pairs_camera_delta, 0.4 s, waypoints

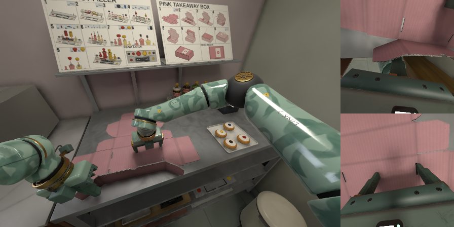R -100 154 524, -10 64 76, 95 -18 27, 100. L -229 241 350, 31 74 60, 92 -39 0, 0. Base. Head -18 35. Camera 443, 0 -82 -57

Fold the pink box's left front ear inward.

R: position x=+2 y=+12 z=+8 rotation rx=-0.7 ry=-0.2 rz=-0.5 grip=+1 | L: position x=-47 y=-3 z=+33 rotation rx=+6.4 ry=-4.5 rz=+4.2 | base forward=-1 left=+1 turn_left=-0.1
